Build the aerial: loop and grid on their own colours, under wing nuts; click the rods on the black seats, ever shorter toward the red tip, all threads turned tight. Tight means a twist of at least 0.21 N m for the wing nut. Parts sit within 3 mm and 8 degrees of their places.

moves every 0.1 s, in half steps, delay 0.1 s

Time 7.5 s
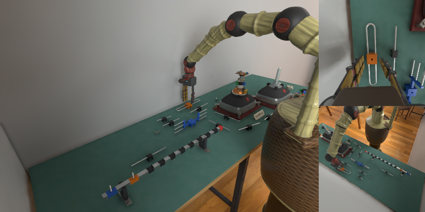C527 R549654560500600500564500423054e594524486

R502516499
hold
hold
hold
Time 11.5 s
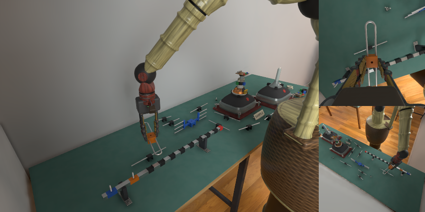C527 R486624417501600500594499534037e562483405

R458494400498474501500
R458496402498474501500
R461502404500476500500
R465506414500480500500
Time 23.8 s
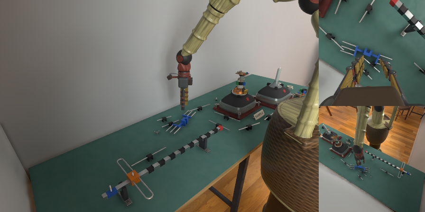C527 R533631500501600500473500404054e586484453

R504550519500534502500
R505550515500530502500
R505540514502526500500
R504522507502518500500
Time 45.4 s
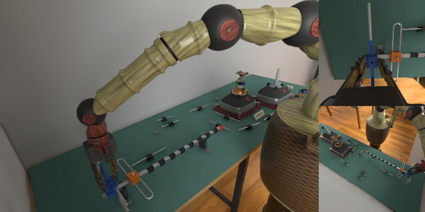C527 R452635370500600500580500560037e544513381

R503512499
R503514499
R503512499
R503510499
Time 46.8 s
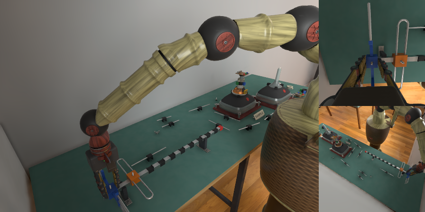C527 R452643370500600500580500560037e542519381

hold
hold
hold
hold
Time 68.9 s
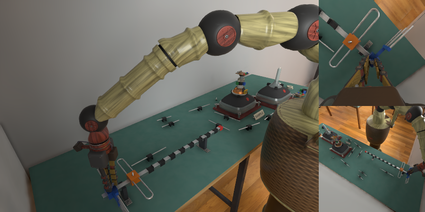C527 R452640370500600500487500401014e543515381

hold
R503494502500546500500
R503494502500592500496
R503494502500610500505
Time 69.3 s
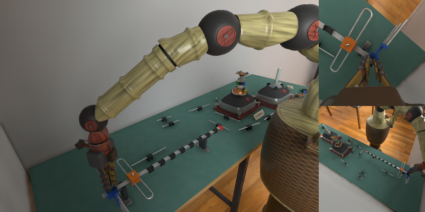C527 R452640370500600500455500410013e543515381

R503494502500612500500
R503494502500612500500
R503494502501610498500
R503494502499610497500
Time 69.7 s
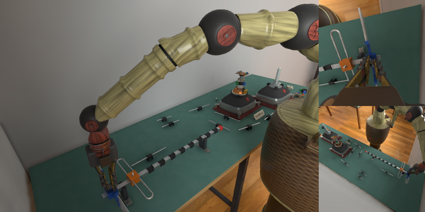C527 R452640370500600500404500473013e543515381

R504494500498612499500
R504494500500612500500
R504494500500612500500
R504494500498610499500
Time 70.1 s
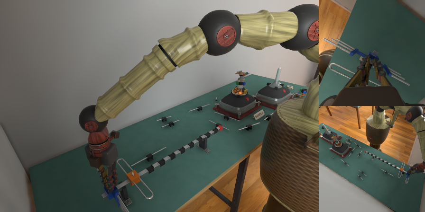C527 R452640370500600500415500553013e543515381

R503494499498610499500
R503494499498610499500
R503494499497610501500
R502494501497610501500
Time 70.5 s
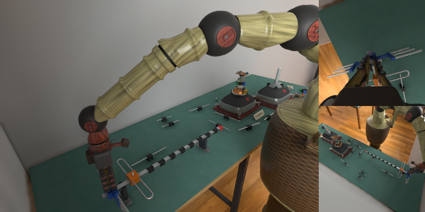C527 R452640370500600501483500598013e543516381

R502494501497610501500
R502494501497610501500
R503494499499610502500
R502494501499610502500
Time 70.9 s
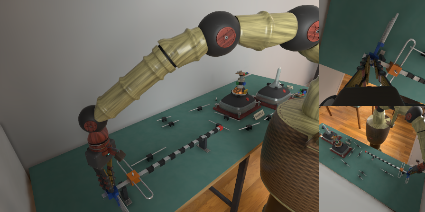C527 R452640370501600500561499579013e542516381

R502494501499610502500
R502494501499610502500
R502494501499610502500
R502494501499610502500
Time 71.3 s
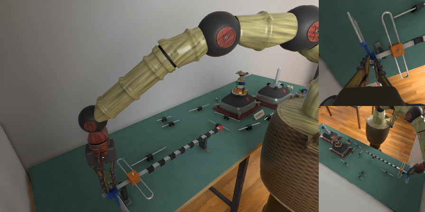C527 R452640370501600500600499508013e542516381

R502494501499610502500
R502494501499610502500
R502494501501610503526
R502494501501610503500
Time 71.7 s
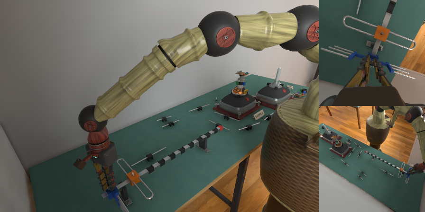C527 R452640370501600500573499432013e542516381

R502494501500602500500
R502494501500564500500
hold
R505496499502502501500
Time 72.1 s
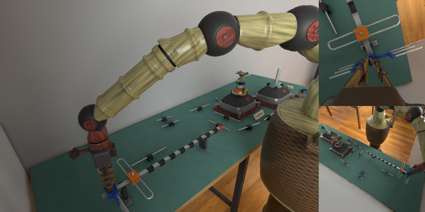C527 R452640370500600500532499405028e542516381

hold
hold
R504496500
hold
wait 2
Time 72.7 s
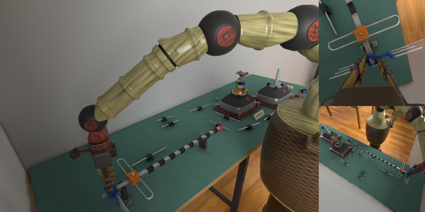C527 R452640370500600500532500405039e543516381

R503496499500454500500
R503496499500408500500
R504496500502392501500
R504496500502390501500
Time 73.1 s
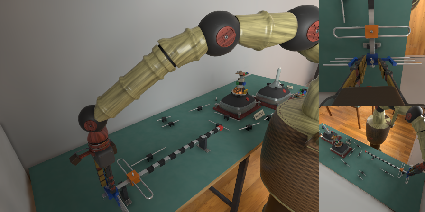C527 R452640370500600500577500436039e543516381

R504496498500390500500
R503494499500390500500
R504496500500390500500
R504496500500392500500
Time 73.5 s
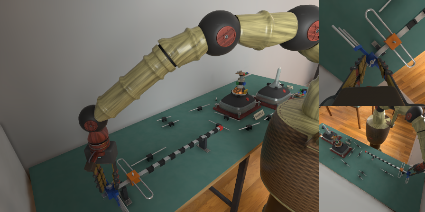C527 R452640370500600500599500514039e543515381

R503496499502392501500
R503494499502390501500
R503494499500390500500
R503496499500390500500
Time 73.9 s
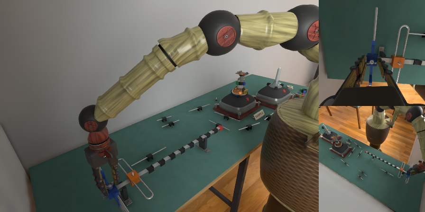C527 R452640370500600500556500583039e542516381

R504496500502390501500
R504496500502390501500
R503494499500392500500
R503496499500392500500
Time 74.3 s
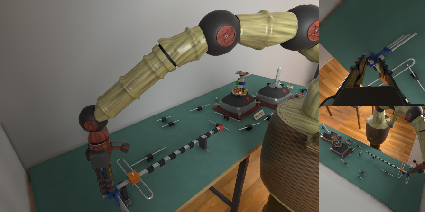C527 R452640370500600500477500597039e542516381

R504496500502390501500
R504496500502390501500
R503496499502390501500
R503496499502390501500
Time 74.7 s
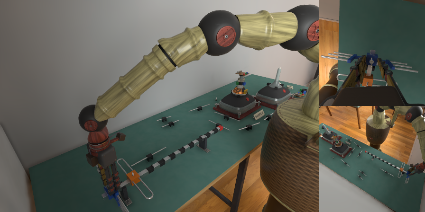C527 R452640370500600500412500548039e542516381

R503496499500392500500
R503494499500392500500
R504496500502390501500
R505496499502390501500
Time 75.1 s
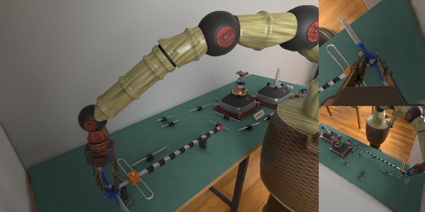C527 R452640370500600500405500468039e542516381

R505496499500390500500
R503494499500390500470
R502496501502392501500
R503496499502398501500
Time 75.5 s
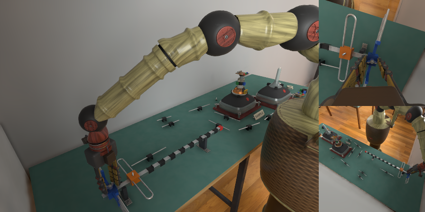C527 R452640370500600500460500408039e542516381

R505496499500436500500
R504494500500478500500
hold
hold
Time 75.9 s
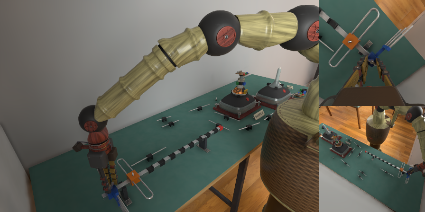C527 R452640370501600500488501401019e543516381

R501494498
hold
hold
R503494502499546502500
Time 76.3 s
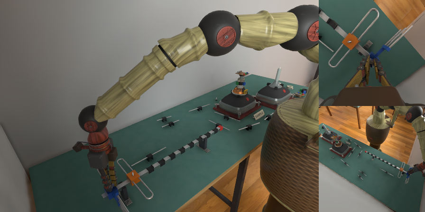C527 R452640370500600500488500401013e542516381

R503494502499594502500
R503494502500610500500
R503494502501610498500
R503494502500612500500
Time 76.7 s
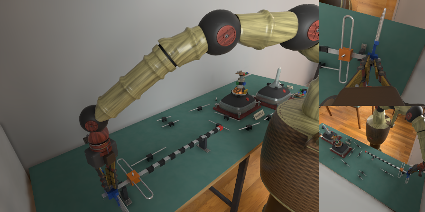C527 R452640370500600500423500436013e543515381

R503494502500612500500
R503494502498612499500
R503494502498612499500
R503494502498612499500
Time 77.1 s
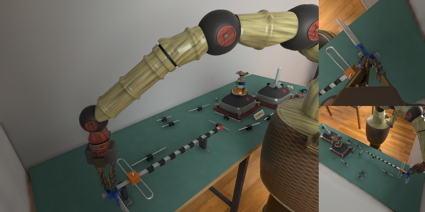C527 R452640370500600500401500514013e543515381

R503494502501612498500
R504494500499612497500
R504494500498610499500
R504494500498610499500
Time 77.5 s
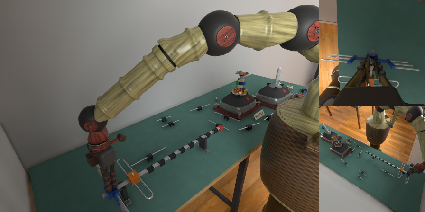C527 R452640370500600500444500583013e543516381

R504494500498612499500
R503494499499612502500
R503494499499610502500
R503494499497608501500
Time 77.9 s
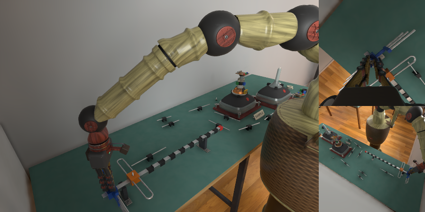C527 R452640370500600500524499597013e542516381

R503494499497610501500
R503494499499610502500
R502494501499610502500
R502494501499610502500
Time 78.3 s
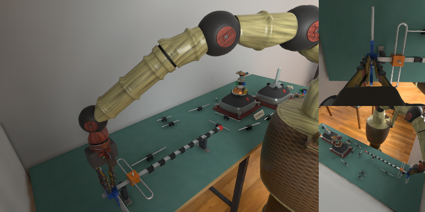C527 R452640370501600500588499548013e542516381

R502494501499610502500
R502494501499610502500
R502492501499610502500
R502492501499610502500
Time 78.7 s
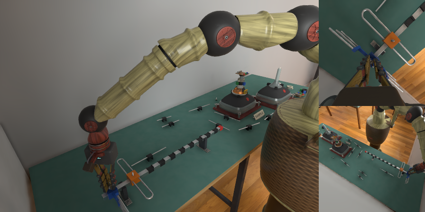C527 R452640370501600500594499467013e542516381

R502492501499610502526
R502492501499610502500
R502492501499602502500
R502492501502564501500
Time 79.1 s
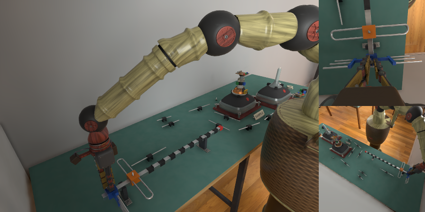C527 R452640370500600499541499409013e543515381

R502492501502522501500
hold
hold
hold
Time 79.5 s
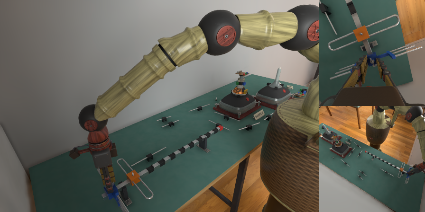C527 R452640370500600500532500405039e543515381

hold
hold
R504496500500454500500
R504496500500408500500
R503496499502392501500
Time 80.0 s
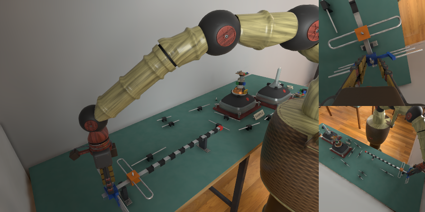C527 R452640370500600500553500415039e542515381

R503496499502390501500
R503496499500390500500
R504496500500390500500
R504494500500390500500
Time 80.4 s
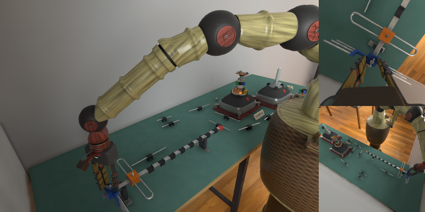C527 R452640370500600500598500483039e542515381

R504494500502390501500
R503496499502392501500
R503496499500392500500
R503496499500390500500
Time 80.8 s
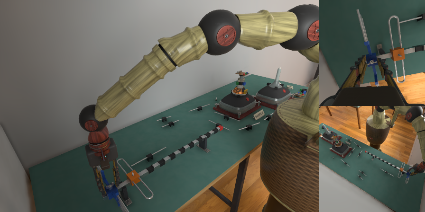C527 R452640370500600500579500561039e542516381

R504496500502390501500
R504496500502390501500
R503494499500390500500
R503494499500390500500
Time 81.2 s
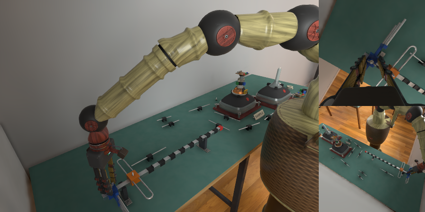C527 R452640370500600500508500600039e542516381

R504496500502392501500
R504496500502392501500
R503496499502390501500
R503496499502390501500
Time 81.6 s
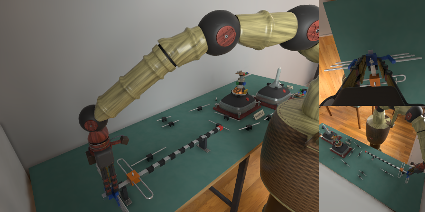C527 R452640370500600500432500573039e542515381

R503496499500390500500
R503496499500390500500
R504496500502390501500
R505496499502392501500
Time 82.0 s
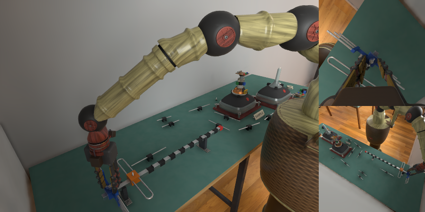C527 R452640370500600500400500498039e542516381

R504494498502392501500
R503494499500390500500
R503496499500390500471
R503496502502390501500
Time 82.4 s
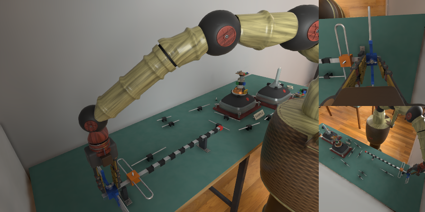C527 R452640370500600500434500425039e542516381

R504496500502398501500
R504496498500438500500
R503494499500478500500
hold
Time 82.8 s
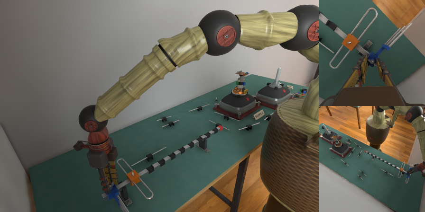C527 R452640370500600500487500401023e542516381

hold
R502494501
hold
hold
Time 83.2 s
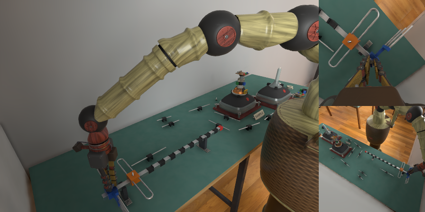C527 R452640370500600500488500401013e542515381

R503494502500548500496
R503494502500594500500
R503494502500608500500
R503494502500610500500
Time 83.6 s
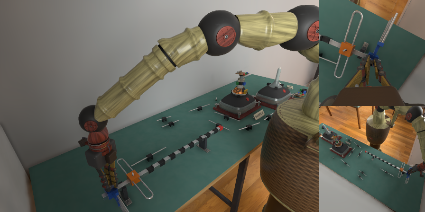C527 R452640370500600500439500421013e542515381

R503494502500612500500
R503494502500612500500
R503494502500610500500
R503494502500610500500
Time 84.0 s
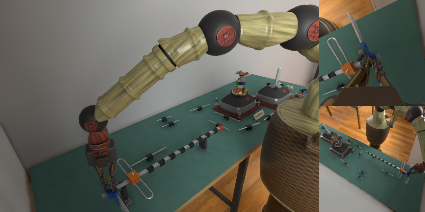C527 R452640370500600500400500492012e543515381

R503494502498612499500
R503494502498612499500
R504494500498612499500
R504494500500612500500
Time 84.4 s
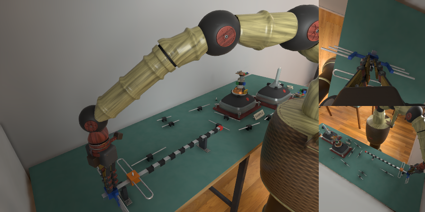C527 R452640370500600500427500568012e543515381

R504494500498610499500
R503494499498608499500
R503494499498608499500
R503494499499606502500
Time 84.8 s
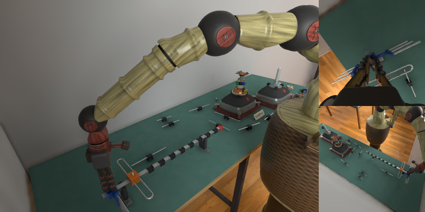C527 R452640370501600500500500600012e542516381

R503494499499594502500
R502494501497580501500
R502494501497574501500
R503494502497568501500
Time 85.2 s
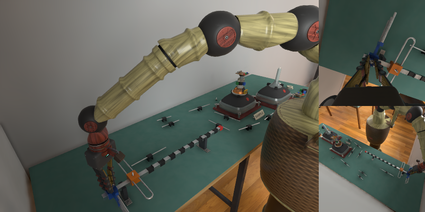C527 R452640370501600501558499581015e542516381

R503494502497544501504
hold
hold
hold
